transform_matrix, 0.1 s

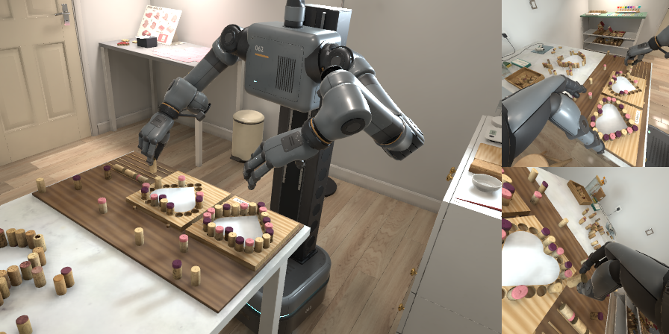R 525 -128 133, 13 -22 -97, 95 31 6, 6, tips 16 31 123, 25 63 125, 6 44 68, -13 40 60. L 512 329 282, -36 -36 -86, -82 57 10, 96, tips 17 13 122, 29 -106 123, 6 -107 125, -18 -107 121. Base. Camera 1107 771 675, -67 -58 -47, -68 74 6
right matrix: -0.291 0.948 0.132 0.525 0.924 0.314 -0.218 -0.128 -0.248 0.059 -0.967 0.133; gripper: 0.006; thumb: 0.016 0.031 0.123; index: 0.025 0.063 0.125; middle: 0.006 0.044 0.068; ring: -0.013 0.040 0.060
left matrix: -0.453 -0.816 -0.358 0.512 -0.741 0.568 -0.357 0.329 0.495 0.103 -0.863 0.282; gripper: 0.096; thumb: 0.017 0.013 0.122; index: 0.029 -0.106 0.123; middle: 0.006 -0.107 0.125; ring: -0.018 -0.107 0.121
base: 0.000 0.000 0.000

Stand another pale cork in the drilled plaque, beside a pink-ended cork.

right matrix: -0.292 0.948 0.126 0.485 0.924 0.313 -0.219 -0.106 -0.247 0.052 -0.968 0.125; gripper: 0.000; thumb: 0.018 0.041 0.120; index: 0.024 0.054 0.122; middle: 0.006 0.044 0.065; ring: -0.013 0.041 0.058
left matrix: -0.454 -0.817 -0.357 0.512 -0.741 0.568 -0.357 0.328 0.495 0.103 -0.863 0.282
